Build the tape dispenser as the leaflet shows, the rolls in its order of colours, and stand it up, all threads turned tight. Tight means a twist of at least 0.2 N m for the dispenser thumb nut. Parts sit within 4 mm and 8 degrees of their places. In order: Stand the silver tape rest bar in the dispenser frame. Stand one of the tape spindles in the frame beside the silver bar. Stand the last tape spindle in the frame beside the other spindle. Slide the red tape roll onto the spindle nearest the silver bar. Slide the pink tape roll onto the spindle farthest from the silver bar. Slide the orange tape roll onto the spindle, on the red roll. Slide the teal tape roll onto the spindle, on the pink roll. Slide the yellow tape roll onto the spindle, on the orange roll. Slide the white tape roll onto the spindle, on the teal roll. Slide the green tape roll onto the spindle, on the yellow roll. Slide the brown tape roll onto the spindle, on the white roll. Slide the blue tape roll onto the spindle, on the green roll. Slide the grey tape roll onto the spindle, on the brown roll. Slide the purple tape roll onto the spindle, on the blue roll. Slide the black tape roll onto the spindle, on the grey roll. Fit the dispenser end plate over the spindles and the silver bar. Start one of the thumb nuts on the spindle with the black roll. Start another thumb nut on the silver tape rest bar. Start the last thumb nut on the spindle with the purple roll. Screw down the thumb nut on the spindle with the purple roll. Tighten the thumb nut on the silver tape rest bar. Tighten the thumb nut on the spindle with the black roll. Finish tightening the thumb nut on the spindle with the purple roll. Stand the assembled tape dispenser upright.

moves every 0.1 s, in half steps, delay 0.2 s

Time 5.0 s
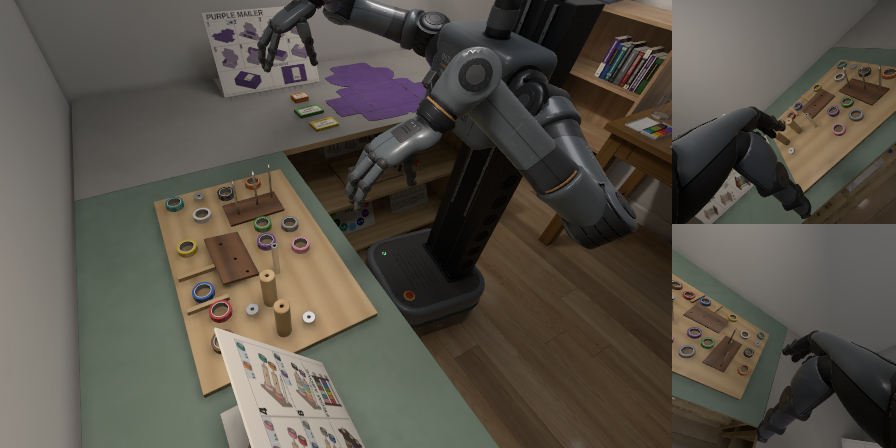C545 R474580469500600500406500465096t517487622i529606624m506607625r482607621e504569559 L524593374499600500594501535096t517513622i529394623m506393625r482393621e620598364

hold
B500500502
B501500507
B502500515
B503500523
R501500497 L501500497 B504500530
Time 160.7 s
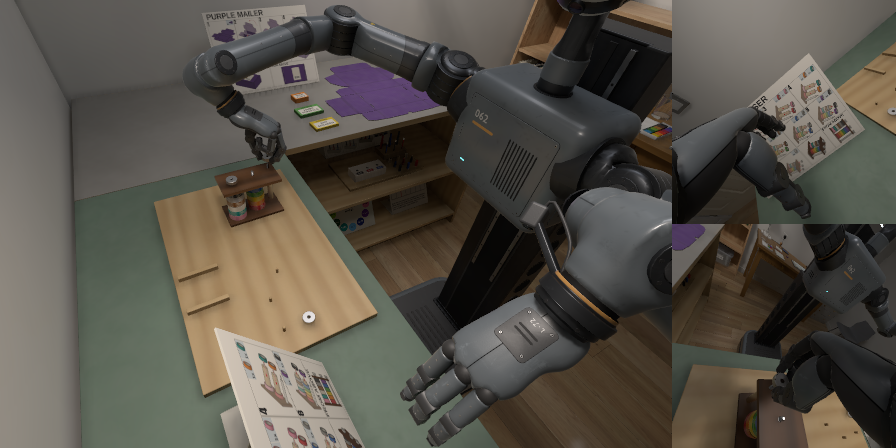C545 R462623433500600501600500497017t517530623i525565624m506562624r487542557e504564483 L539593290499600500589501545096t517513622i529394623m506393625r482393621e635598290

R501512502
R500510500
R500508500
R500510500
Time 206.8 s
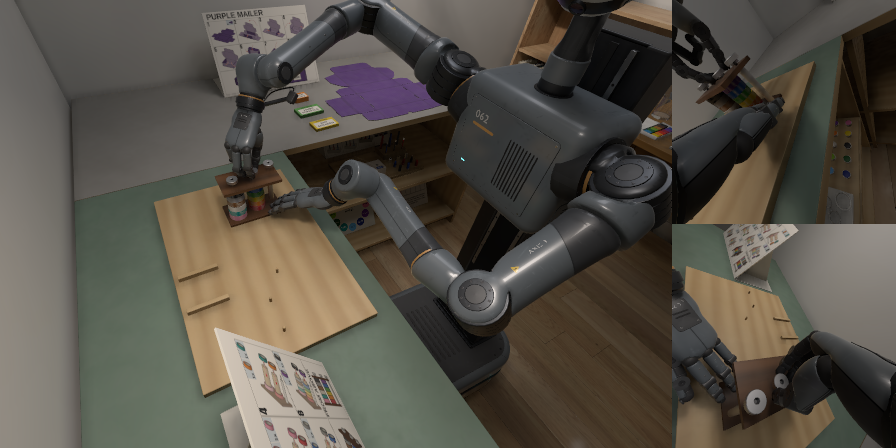C545 R453627425500600501466501406017t515529624i525563625m506561624r487541559e521558507 L489660416494600502594506467028t558397574i533357596m506347601r478356597e565619331

R499502498498558501500
R499502498500562500500
R499502498501568502500r500501499
R498502496501576502500
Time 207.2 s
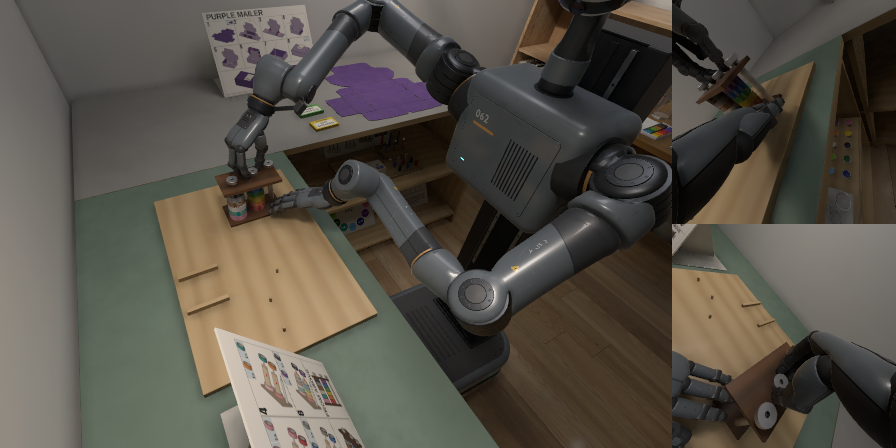C545 R454627425501600500429501429016t516529624i525563625m506561624r487542557e525557510 L489660416494600502594506467028t558397574i533357596m506347601r478356597e565619331

R498502496500582500500
R498502496500590500500
R496502497501602502500e448498445
R496502497501608502500
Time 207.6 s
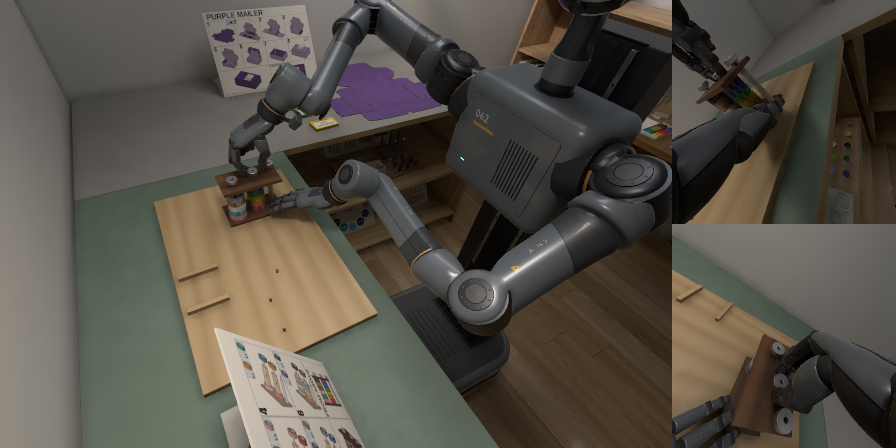C545 R454627425501600500402501481016t516529624i525563625m506561624r486542556e523558508 L489660416494600502594506467028t558397574i533357596m506347601r478356597e565619331

R496502497503610501500e440494416
R496502497502610499500
R495502498502608499500
R495502498502606499500e462504414
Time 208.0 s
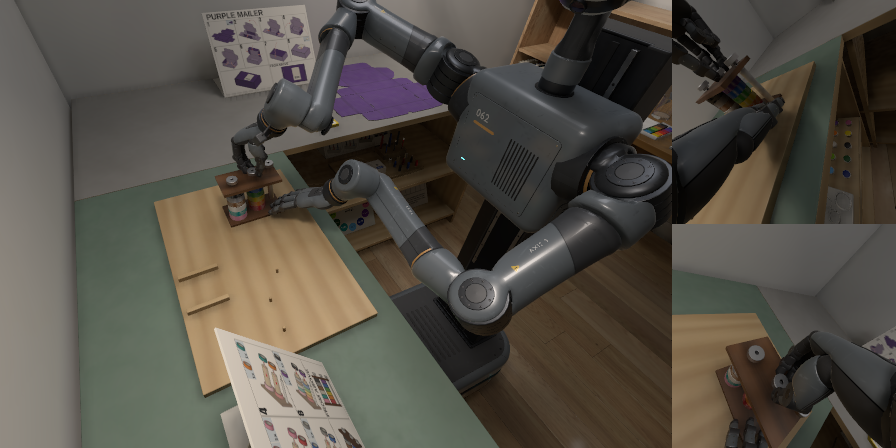C545 R454627425500600499419501559016t516529624i525563625m506561624r486543556e511557494 L489660416494600502594506467028t558397574i533357596m506347601r478356597e565619331

R495502498504606498500e471496414
R495502498504578498500e484490436
R495502498503534501500
hold
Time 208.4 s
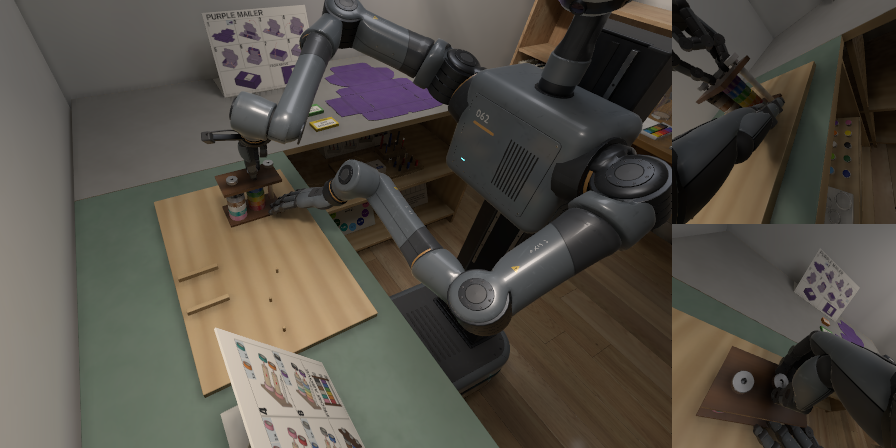C545 R454627425500600499484501599017t516529624i525563625m506561624r486542556e503558477 L489660416494600502594506467028t558397574i533357596m506347601r478356597e565619331

R496502500
Rt504514496m500496498
R496500500t502507499i500496499m500498499 Lm500517516
R496498500500496500500t500499500i500501500m500500501e503488496
R496494500500490500500m500501500e505478497
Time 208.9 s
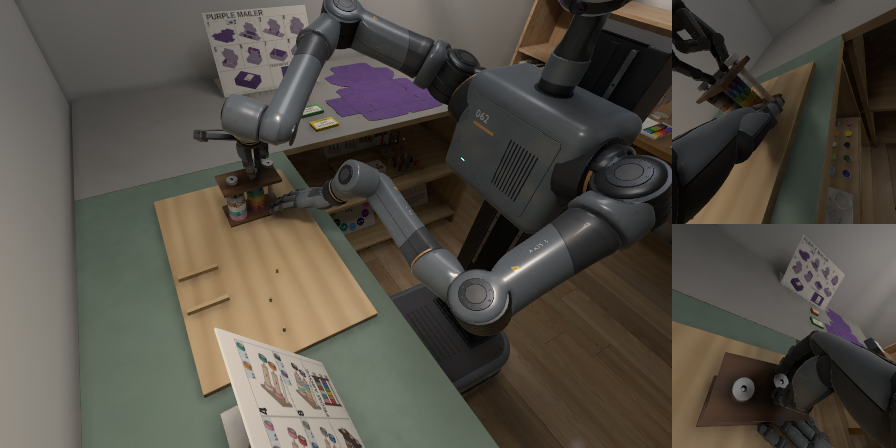C545 R454627425499600500492500600017t516529624i525563625m506561624r486542556e502557473 L489660416494600502594506467028t558397574i533357596m506347601r478356597e565619331

R496488500500482500500t500499500i500501500m500502500e506480504
R496488500499462498500t500498500i500502500m500502499e511484522
R496490500501438497500t500497500i500503500m500503500
R498494501500418500500t501496500i501506500m500507500r500499504
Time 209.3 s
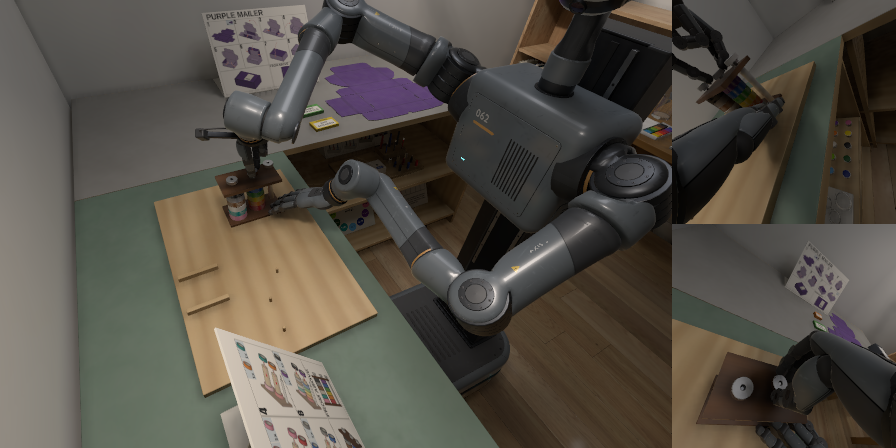C545 R453626424499600500484500599020t516527624i525564625m506563625r486542556e504553474 L489660416494600502594506467028t558397574i533357596m506347601r478356597e565619331

R498500501500406500500i500504500r500498506
R498502501500400500500t501499500r500497507
R497504499500400500500r500499506
R497504499498400501500r500500504
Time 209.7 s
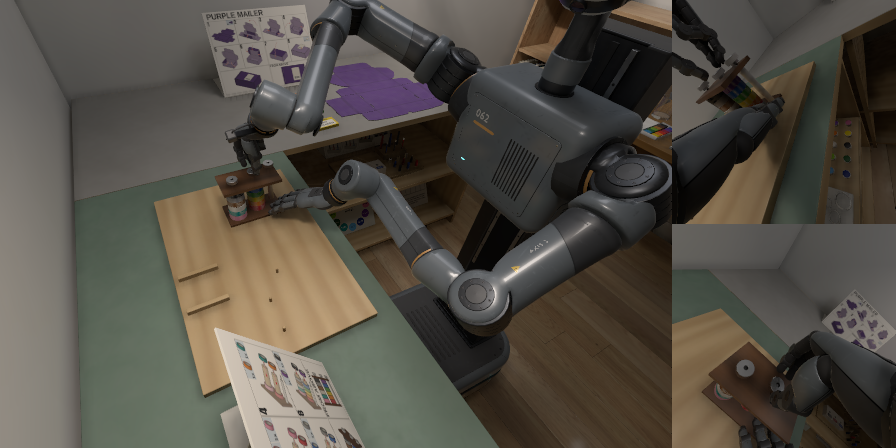C545 R453624424500600500432500574029t516523624i526570625m506569624r487541560e508552486 L489660416494600502594506467028t558397574i533357596m506347601r478356597e565619331

R498502501497398499500
R498502501499398498500r500500501
R498504501500400500500r500500501
R496502500498406501500
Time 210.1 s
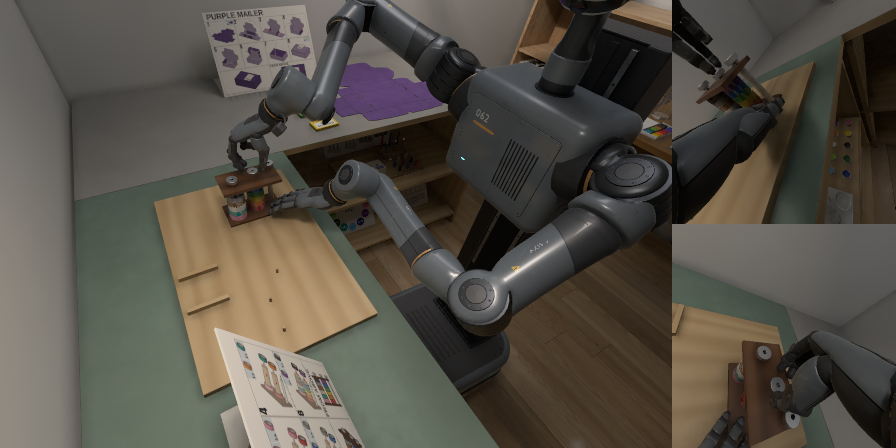C545 R454624424500600501400500505030t517523624i526570625m506570624r487540566e519555503 L489660416494600502594506467028t558397574i533357596m506347601r478356597e565619331

R496502500497418499500
R496502502497424499500
R496502502499426498500
R494502501499428498500e484490481
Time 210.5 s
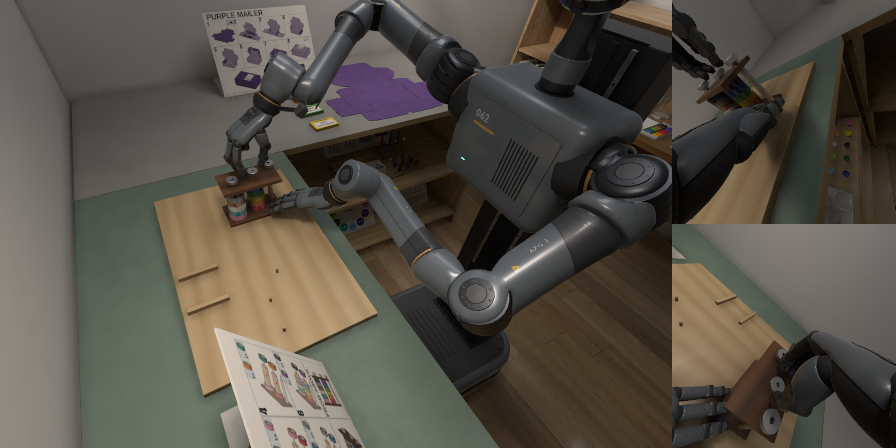C545 R454624424500600501420501439030t517523624i526570625m506570624r487540567e526556510 L489660416494600502594506467028t558397574i533357596m506347601r478356597e565619331

R495502498499426498500
R496502500500418500500e465510470
R498504501499414498500
R499512498499432498500
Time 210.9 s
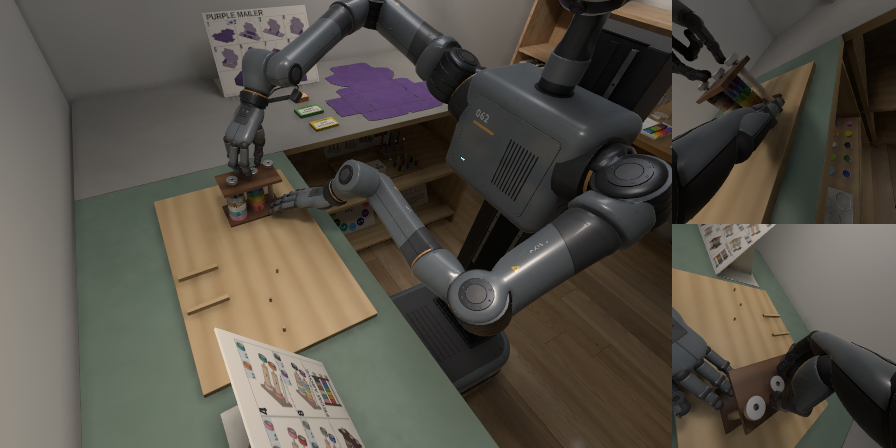C545 R453624425499600501465501406030t517523624i526570625m506570624r487540567e523555507 L489660416494600502594506467028t558397574i533357596m506347601r478356597e565619331

R498520496499456498500
R498516501501476497500
R498508501
Lm499518516
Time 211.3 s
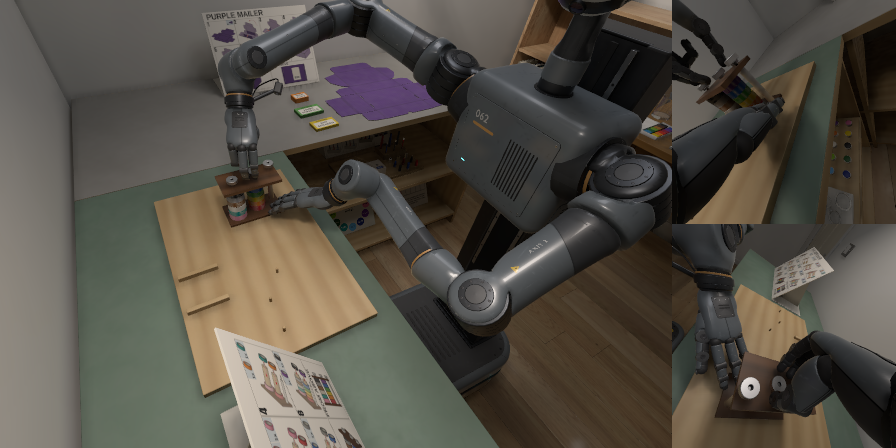C545 R454626424499600500514500401030t517523624i526570625m506570624r487540567e515558500 L489660416494600502594506467028t558397574i533357596m506347601r478356597e565619331

hold
Rt500503500i500496500m500498500
R496504500500502500500t500506500i499493500m500495500
R496504502500504500500t500506500 Lm499518515
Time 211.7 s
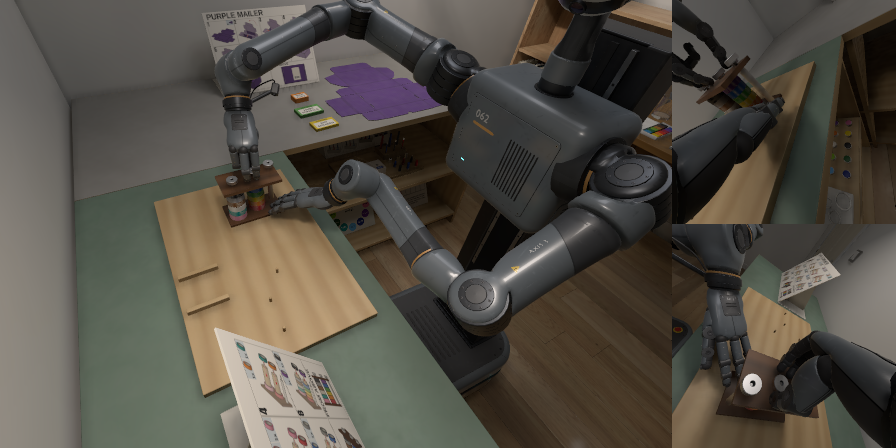C545 R454627424500600500518500402030t517523624i526570625m506570624r487540567e514559499 L489660416494600502594506467028t558397574i533357596m506347602r478356597e565619331

R498504501502508499500t500503500i499493500m500495500
R497502499502514499500t500499499i500498499m500495500
R497502499500534500500m500495500
R496504502500554500500i500499499m500495500 Lm499518516
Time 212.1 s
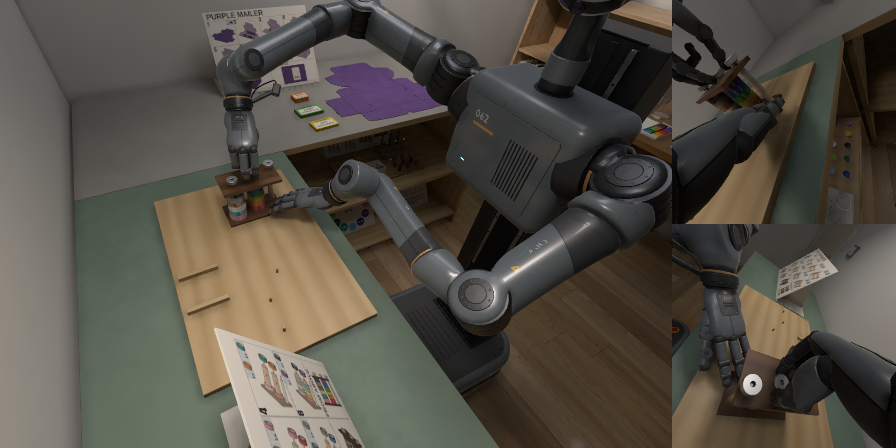C545 R454627424500600501513501401020t516527624i525563626m506564625r487540567e515559500 L489660416494600502594506467028t558397574i533357596m506348601r478356597e565619331

R498502501500560500500m500495500 Lm499517516
R496502502500560500500t501505500i500498500m500498499
R496504502500558500500t501510498i500495498m500496497r500500497 Lm499518516
R498504501500556500500t501514497i499493498m500494496
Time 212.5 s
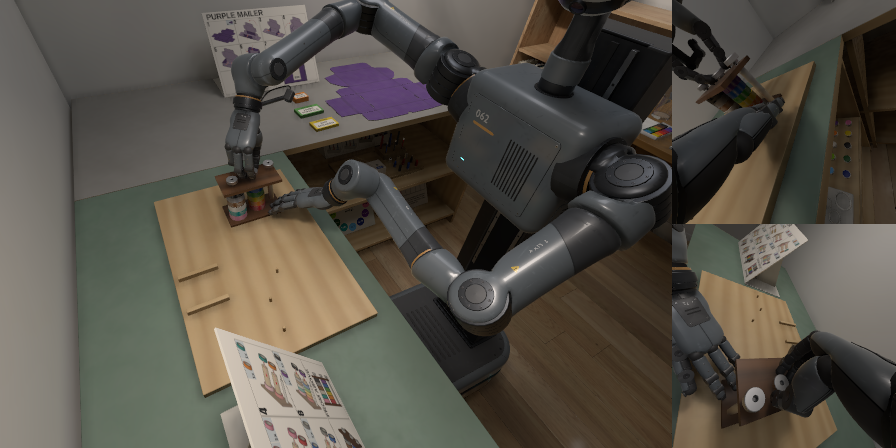C545 R454627424500600501475501403020t516525623i525563625m506561626r487540567e520557505 L489660416494600502594506467028t558397574i533357596m506347601r478356597e565619331

R498502501498556501500r500500497
R497502499498560501500t502512497r500500497
R498502501500566500500i499493498r500500497
R496502502500570500500r500500497e496500496
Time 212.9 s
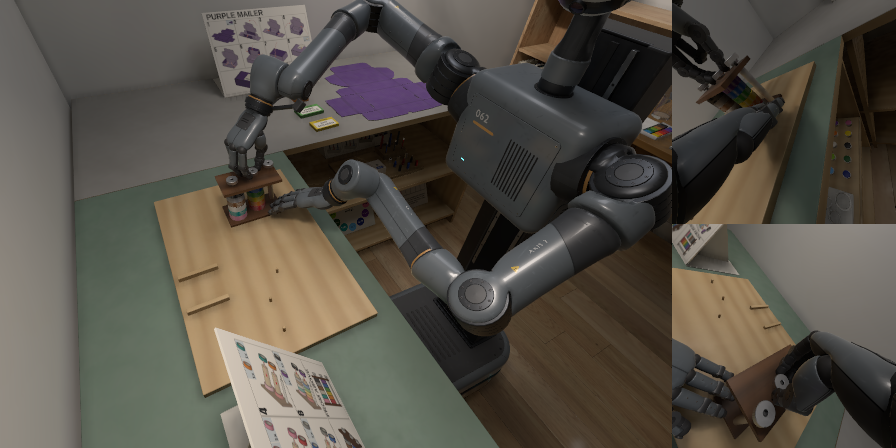C545 R454627424500600500437501423017t516528623i525562624m506561624r487540563e524557509 L489660416494600502594506467028t558397574i533357596m506347602r478356597e565619331

R496502500500578500500r500500497
R497502499501586502500
R497502499500594500500m500494498r500501497 Lm499517515
R496502500500604500500e448492441
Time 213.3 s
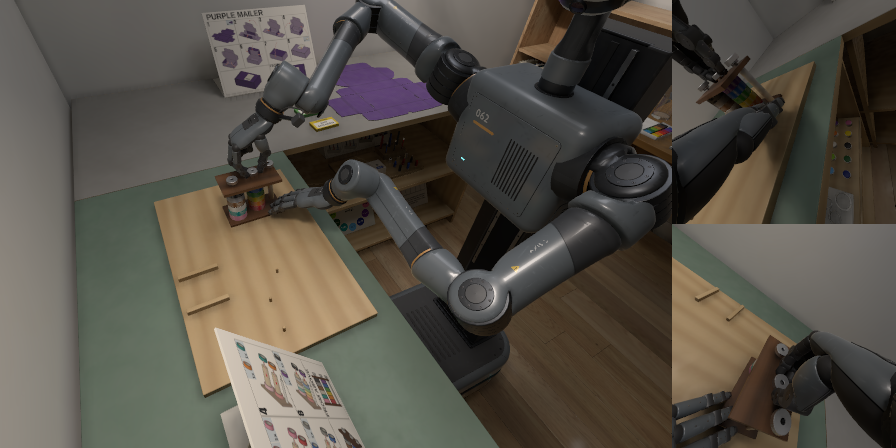C545 R454627424501600500405501468017t516528623i525562625m506561624r487540560e524557509 L489660416494600502594506467028t558397574i533357596m506348602r478356597e565619331

R496502500502610499500
R496502500502612499500r500501499 Lm499517515
R496502500502610499500e449496411
R498502501502608499500 Lm499517516
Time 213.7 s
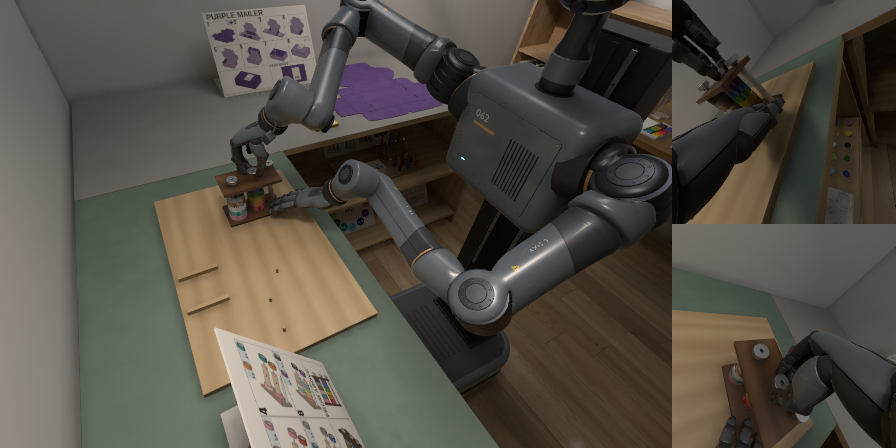C545 R453627424500600499411500545017t516528623i525562624m506561624r487541557e514557497 L489660416494600502594506467028t558397574i533357596m506347601r478356597e565619331

R498500501502608499500 Lm499517516
R497502499501602497500e473502422 Lm499517516
R497502499501566497500 Lm499517516
Lm499517516
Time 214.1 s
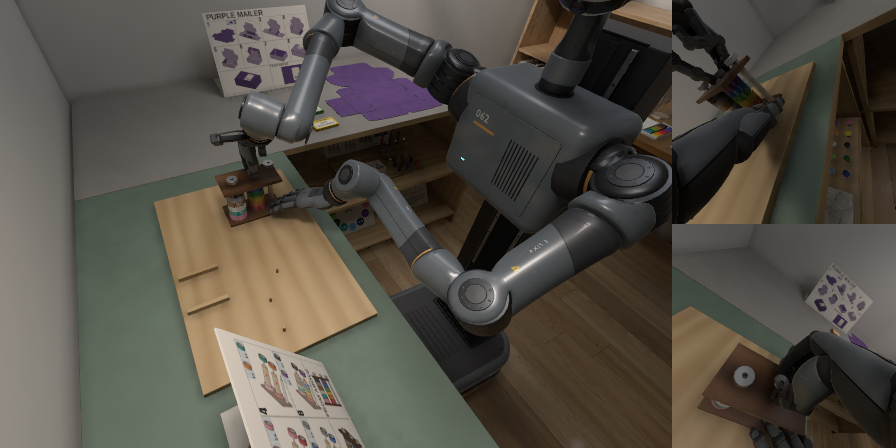C545 R453627425498600499472500596017t516528623i525562624m506560624r487542557e504557480 L489660416494600502594506467028t558397574i533357596m506347601r478356597e565619331

R497500499501504497500
Lm499516515
Rt503510498i500495499m500496499r500501500 Lm499516515
Rt501504499i500498499m500498499e502494499
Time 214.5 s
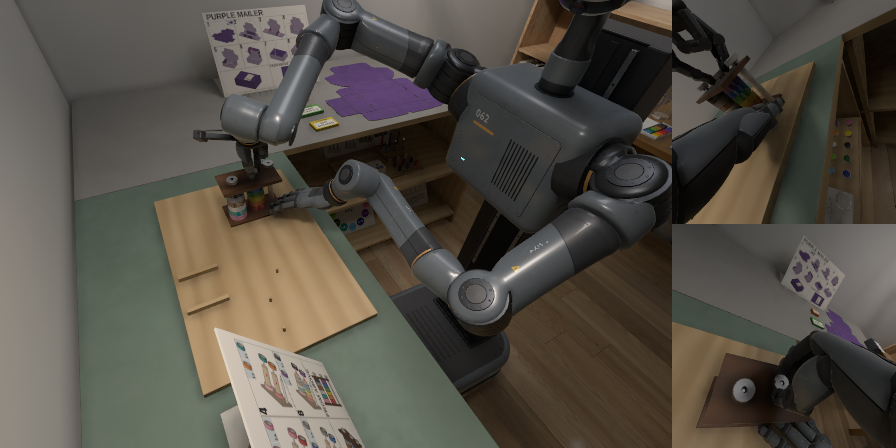C545 R453627425499600500491500600017t516528623i525562624m506561625r487542557e502557473 L489660416494600502594506467028t558397574i533357596m506347601r478356597e565619331

R497500499499496498500t500499500i500500499m500500499r500499500e504486498 Lm499516514
R497498499499490498500t500499500i500501500m500501500r500499500e507480501 Lm499515514
R497494499500484500500t500498500i500501500m500502500 Lm499516514
R497486499500474500500t500498500i500502500m500502500 Lm499516515
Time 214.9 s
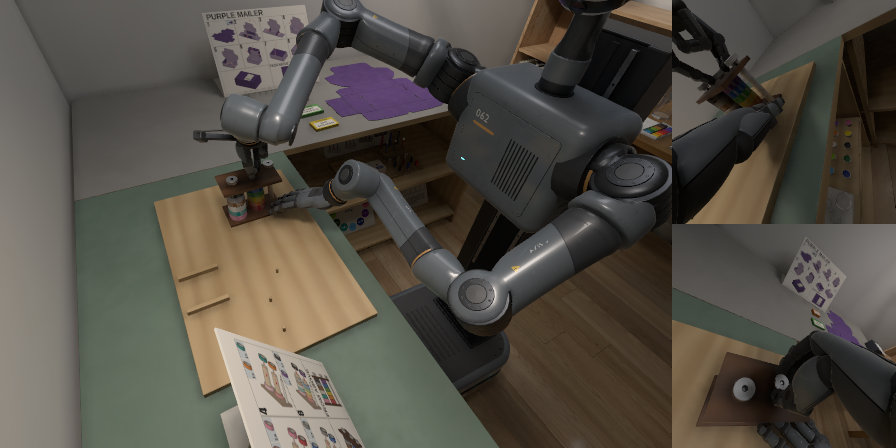C545 R453627425500600500489500599019t516527623i525563624m506562625r487542557e503556473 L489660416494600502594506467028t558397574i533357596m506347601r478356597e565619331

R498480501500462500500t500495500i501506500m500506499r500500501
R498478501500438500500i501508500m500509499r500499505e521484547 Lm499517515
R499480503500416500500t501497500r500499507e531486567 Lm499517515
R500486504499404498500m500504500r500498506e538498582 Lm499517515
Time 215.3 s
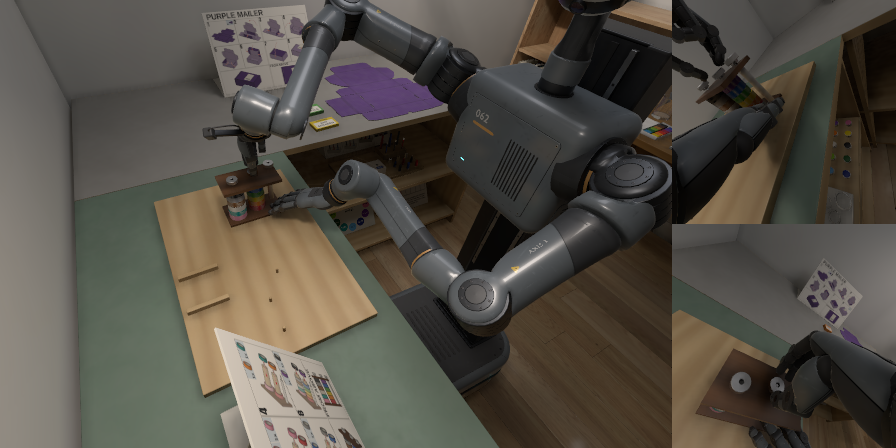C545 R453623424499600500465500594027t516523623i525567624m506566624r487542557e505553477 L489660416494600502594506467028t558397574i533357596m506347601r478356597e565619331

R502490504499398498500r500499505 Lm499517515
R503494505500396500500 Lm499517515
R503498505498398501500 Lm499517516
R504502507497398499500r500501501 Lm499517516
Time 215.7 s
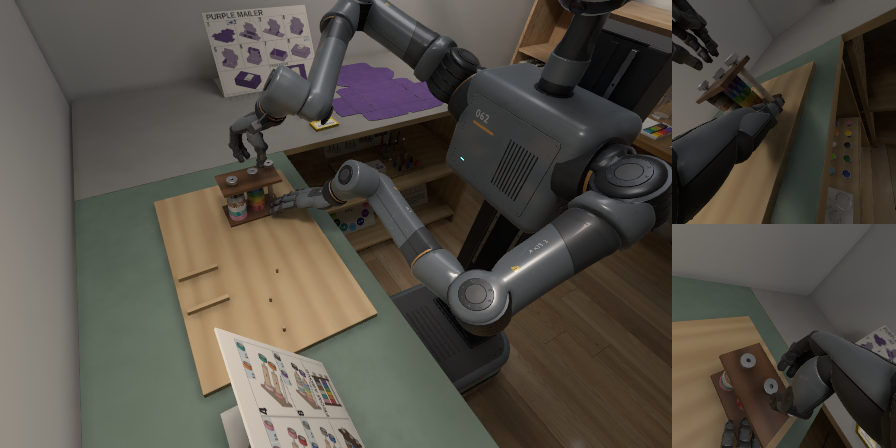C545 R454620425500600500410500545034t517521623i526572624m506572624r487540565e513552493 L489660416494600502594506467028t558397574i533357596m506347601r478356597e565619331

R504502507499398498500 Lm499517516
R504502509500404500500r500500501 Lm499517516
R504502507497410499500 Lm499517516
R502504508497416499500
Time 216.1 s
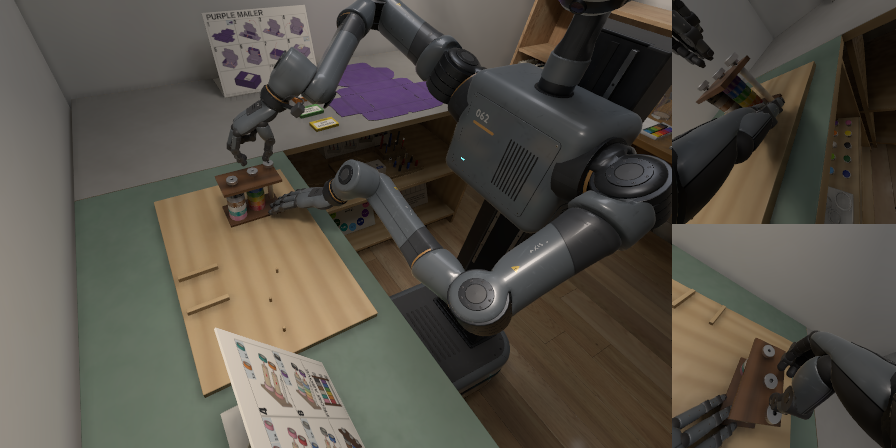C545 R456619426500600502405501469034t517521623i526572624m506572624r487540566e525555509 L489660416494600502594506467028t558397574i533357596m506347601r478356597e565619331

R502502508497422499500 Lm499517515
R502502508499424498500 Lm499517515
R501502506499424498500 Lm499517515
R503502505501422497500e471490474 Lm499517515
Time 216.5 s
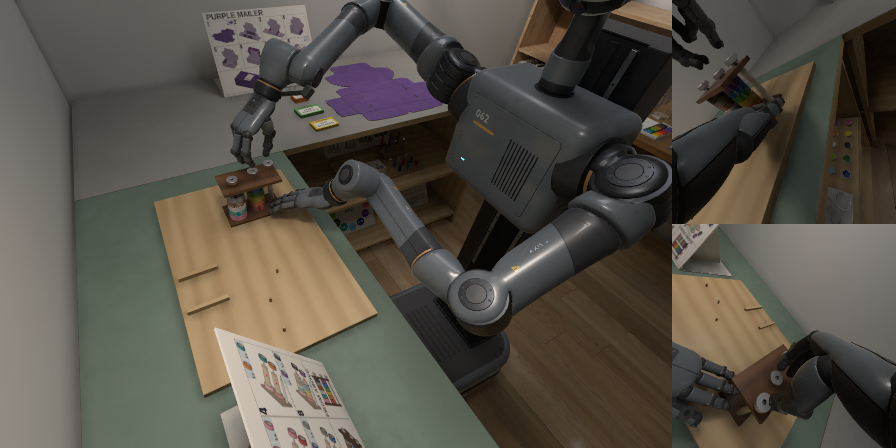C545 R457620428499600501441500419034t517521623i526572624m506572624r487540567e530556513 L489660416494600502594506467028t558397574i533357596m506347601r478356597e565619331

R504502504501418497500 Lm499517515
R505500506498408496500 Lm499517515
R505502506500400496500 Lm499517515
R505502506501396497500e441502435 Lm499517515
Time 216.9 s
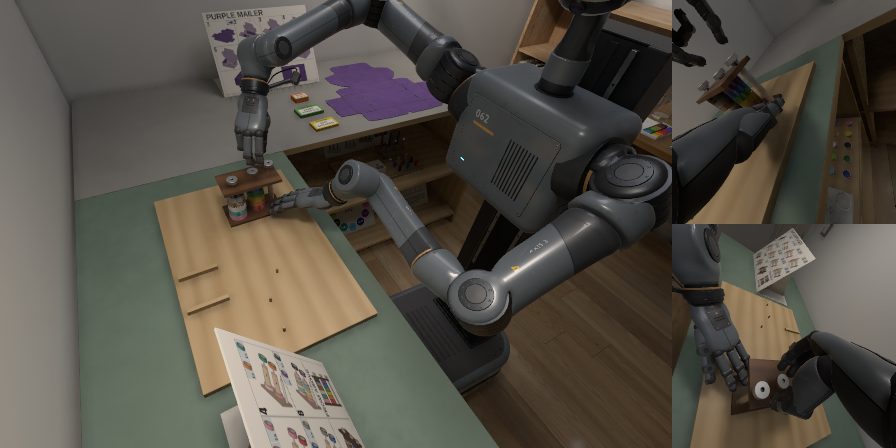C545 R458620430498600502498502400034t517521623i526572624m506572624r487540567e525555509 L489660416494600502594506467028t558397574i533357596m506347601r478356597e565619331

R507502505501396497500e443504430 Lm499517515
R506500504501396497500e447508428 Lm499516515
R504502504503396496500 Lm499516515
R504504504503398496500 Lm499516515
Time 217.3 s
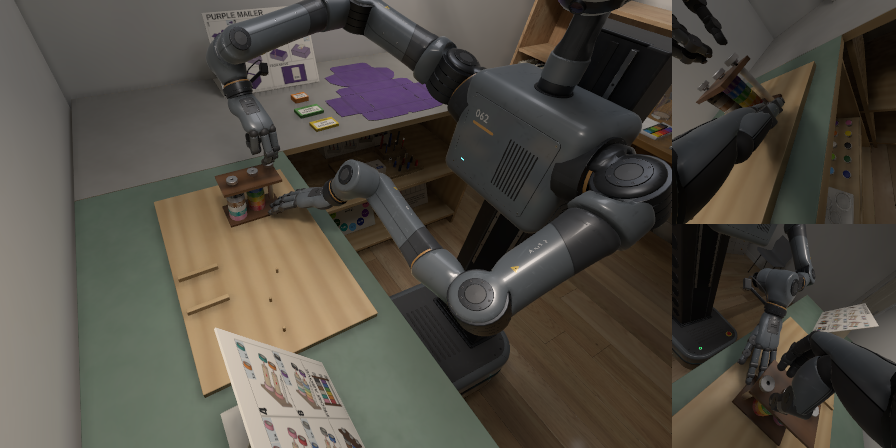C545 R460620432498600500569502428034t517521623i526572624m506572624r487540567e514555496 L489660416494600502594506467028t558397574i533357596m506347601r478356597e565619331

R504504504504400498500e472502438 Lm499517516
R502502504504404498500 Lm499517516
R501502502502422499500e486496462 Lm499517516
R501508502502458499500 Lm499517516
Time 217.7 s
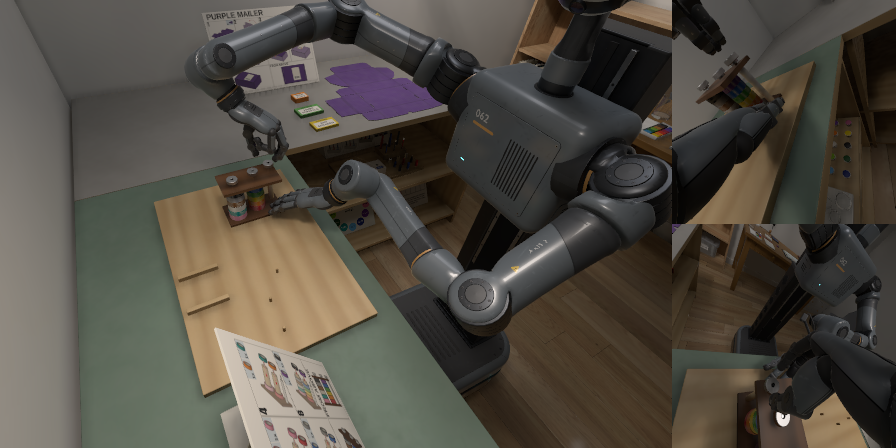C545 R461620433498600500600502496034t517521623i526572624m506572624r487540567e506557483 L489660416494600502594506467028t558397574i533357596m506347601r478356597e565619331

R498510501502486499500 Lm499517516
Lm499517516
Lm499517516
R497504499 Lm499517515
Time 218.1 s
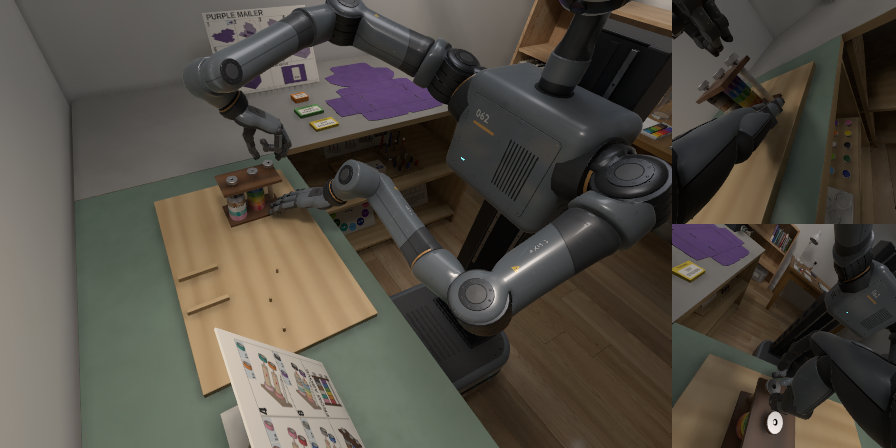C545 R462621433499600500597501524034t517521623i526572624m506572624r487540567e504557479 L489660416494600502594506467028t558397574i533357596m506347601r478356597e565619331

Lm499516515
Lm499516515
Lm499517515
R497516499t500504500i500496500m500496500 Lm499517515
R498536501 Lm499517515
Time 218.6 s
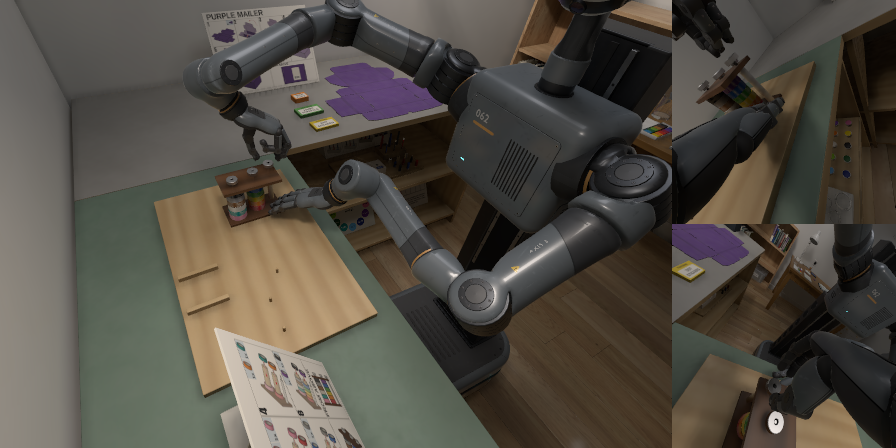C545 R462621433499600500597501524034t517521623i526572624m506572624r487540567e504557478 L489660416494600502594506467028t558397574i533357596m506347601r478356597e565619331

R498534501t500504500i500496500m500496500 Lm499517515
R496518500t500503500i500496500m500496500 Lm499517515
R496506500502502499500t500503500i500496500m500496500 Lm499517515
R498504501502504499500t500503500i500496500m500496500 Lm499517515
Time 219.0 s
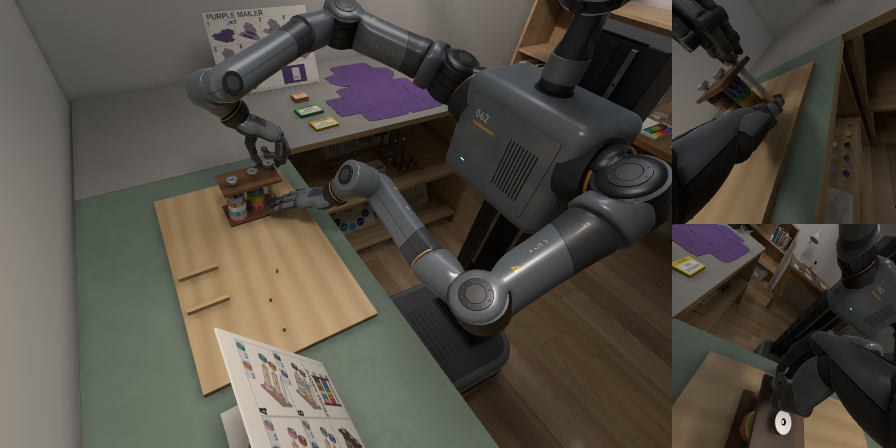C545 R462626433499600500597501524027t517525623i525568624m506569624r487540567e503559478 L489660416494600502594506467028t558397574i533357596m506347601r478356597e565619331

R498502501500506500500t500503500i500496500m500496500 Lm499517515
R498502501500512500500t500499500i500496500m500496500 Lm499517515
R498502501499528498500t501500500i500499500m500501500 Lm499517515
R497502499499550498500t501506499i500498499m500498499r500500499 Lm499517515
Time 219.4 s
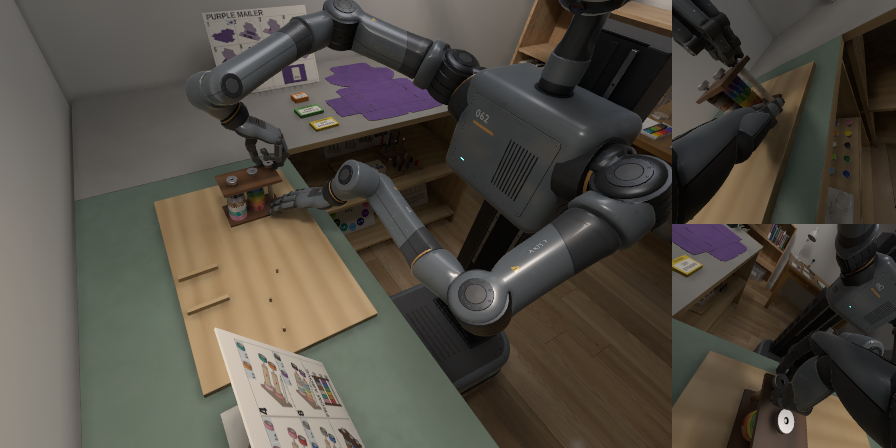C545 R462627433499600501598501521021t517527623i525564625m506564624r487540567e503559478 L489660416494600502594506467028t558397574i533357596m506347601r478356597e565619331

R497502499498576501500t501511498i500496499m500496498r500500497e515490535 Lm499517516
R497502499498598501500 Lm499517516
R497502499500610500500t501508498i500496499r500500497 Lm499517516
R497502499499612498500t501509498i500495499r500500497 Lm499517516
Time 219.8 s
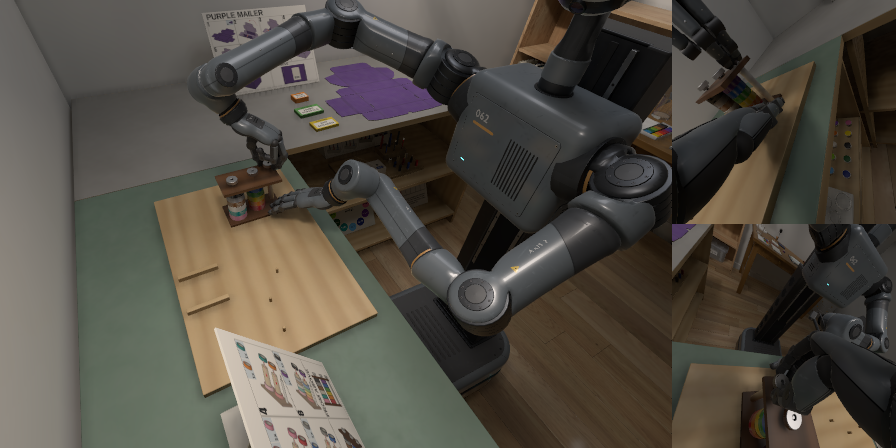C545 R462627433499600501599501484018t517528623i525563624m506563624r487540566e505559483 L489660416494600502594506467028t558397574i533357596m506347601r478356597e565619331

R497502499497612499500t501510497i500494498m500496498r500500497e559482578 Lm499517516
R497502499498610501500t501511497r500500497 Lm499517516
R497502499498600501500r500500497 Lm499517515
R496502500498586501500 Lm499516515
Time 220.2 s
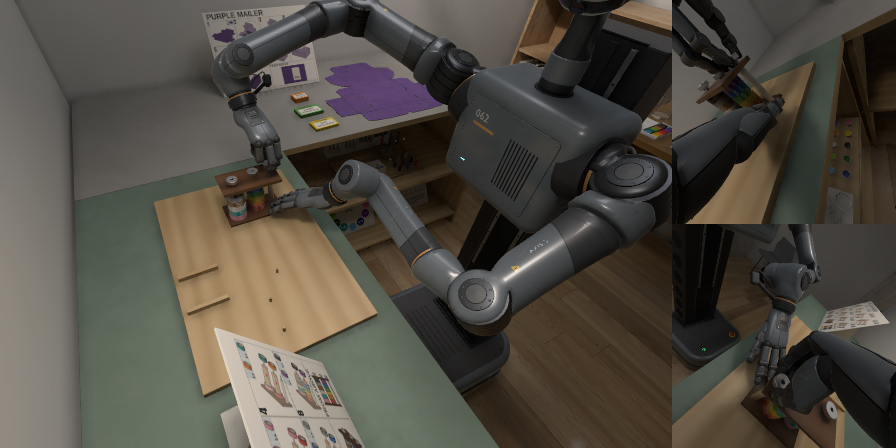C545 R462627433500600501554501416017t517529623i525563625m506563624r487540562e515556499 L489660416494600502594506467028t558397574i533357596m506347601r478356597e565619331

R496502500500576500500r500501498 Lm499516515
R496502500500568500500 Lm499517515
R495502498498564501500 Lm499517515
R496502500498562501500t502510497r500501499 Lm499517515
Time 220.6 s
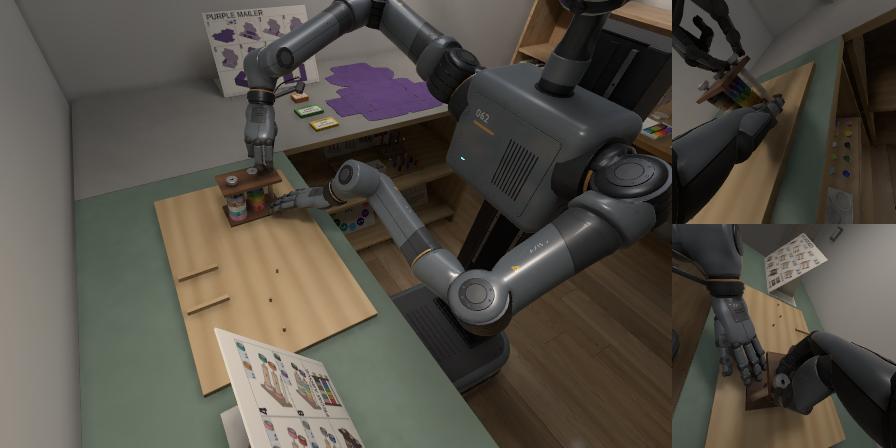C545 R462627433500600501488501401017t516529623i525563624m506563624r487540559e528556511 L489660416494600502594506467028t558397574i533357596m506347601r478356597e565619331

R496502500500560500500 Lm499517515
R496502500500562500500 Lm499517515
R496502500500568500500m500496499r500501499 Lm499517516
R496502500500574500500 Lm499517516
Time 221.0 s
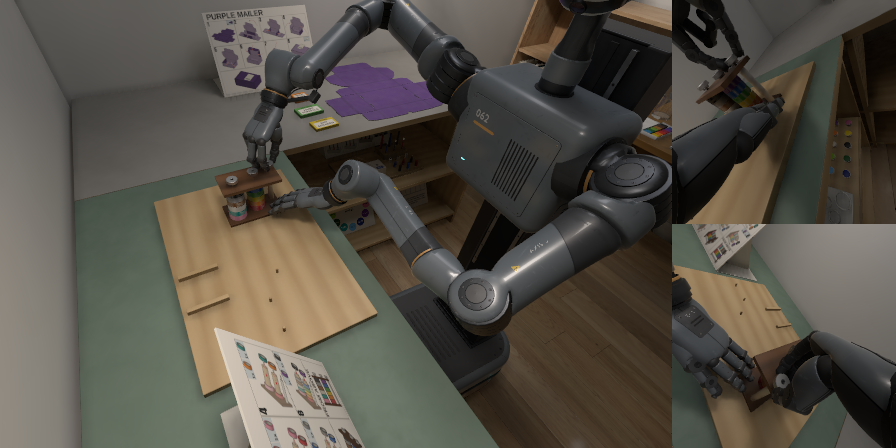C545 R462627432500600501445500417017t517529623i525563624m506563624r487542557e534557516 L489660416494600502594506467028t558397574i533357596m506347601r478356597e565619331

R496502500500580500500 Lm499517516
R496502500500584500500 Lm499517516
R496502500500594500500e455492467 Lm499517516
R496502500500604500500 Lm499518516
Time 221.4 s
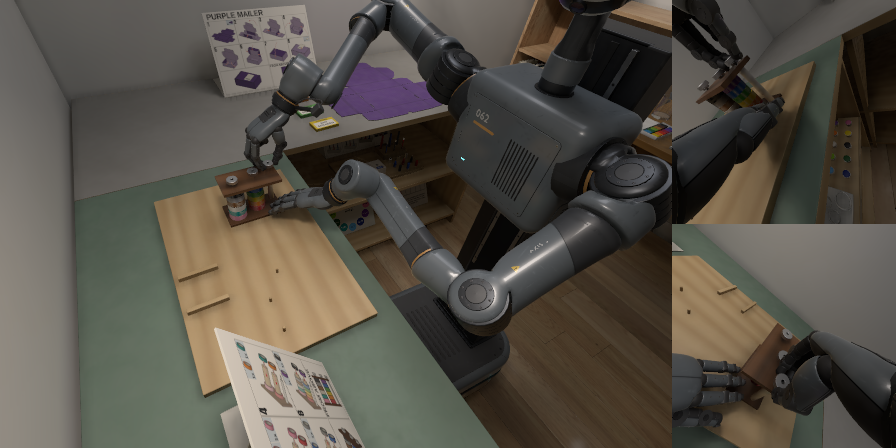C545 R462627432500600501409500458017t517529623i525563624m506563624r486543557e534558516 L489660416494600502594506467028t558397574i533357596m506347601r478356597e565619331

R496502500500610500500 Lm499517515
R496502500500612500500e428482417 Lm499517515
R496502502500612500500 Lm499517515
R496500502502612499500 Lm499517515
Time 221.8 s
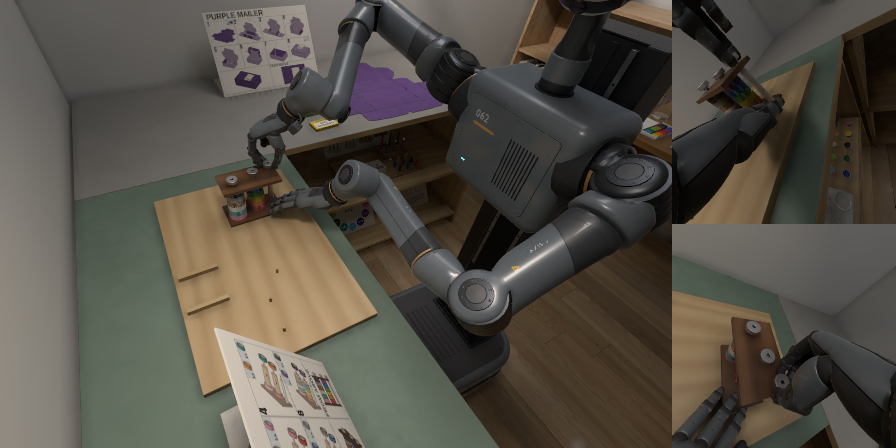C545 R462627432500600500405500533017t517529623i525563624m506562624r486543557e522556506 L489660416494600502594506467028t558397574i533357596m506347601r478356597e565619331

R496502502501612497500 Lm499518516
R498502501501610497500e461500426 Lm499518516
R500500500501578497500 Lm499518516
R497500499501534497500 Lm499517516
